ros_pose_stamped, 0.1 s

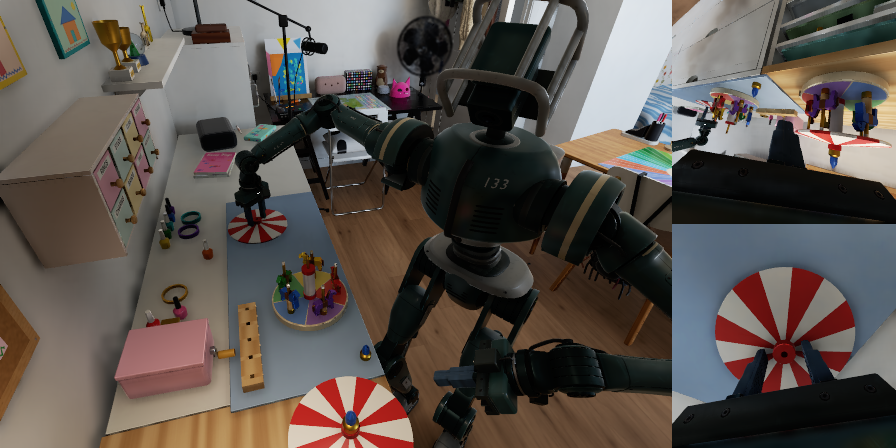R 264 -628 40, -1 0 -100, 98 19 -1, 48. L 397 157 138, 34 -75 -57, 91 40 1, 0. Base. Camera 795 296 744, -57 -58 -58, -71 70 -1
right_pose: {position: {x: 0.2639, y: -0.6280, z: 0.0397}, orientation: {x: -0.636, y: -0.771, z: 0.004, w: 0.006}}
right_gripper: {position: 0.0475}
left_pose: {position: {x: 0.3969, y: 0.1574, z: 0.1381}, orientation: {x: 0.485, y: 0.741, z: -0.251, w: 0.391}}
left_gripper: {position: 0.0000}
base: {forward: 0.0000, left: 0.0000, turn_left: 0.000}

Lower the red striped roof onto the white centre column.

right_pose: {position: {x: 0.2644, y: -0.6267, z: 0.0382}, orientation: {x: -0.637, y: -0.771, z: 0.005, w: 0.004}}
right_gripper: {position: 0.0088}
left_pose: {position: {x: 0.3969, y: 0.1574, z: 0.1380}, orientation: {x: 0.485, y: 0.741, z: -0.251, w: 0.390}}
